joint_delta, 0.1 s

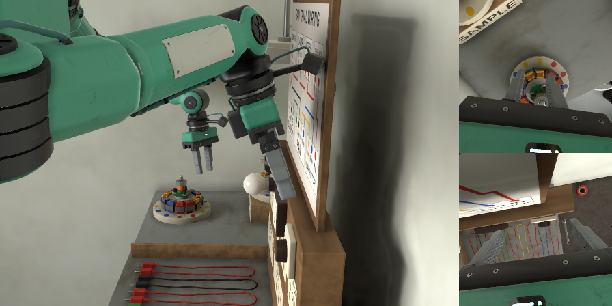R joints 70 54 -73 118 -118 86 -118, 573 -246 410, 35 0 -94, 0 -100 0, 110. L joints -15 68 -12 103 65 -61 -24, 411 510 158, 13 -11 -99, -64 -77 0, 35. Torso joints 896. Base. Camera 502 -928 653, -1 96 -30, 100 1 1

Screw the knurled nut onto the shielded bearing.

R500500500500500499500500 L603416474481400399760500 B500500500
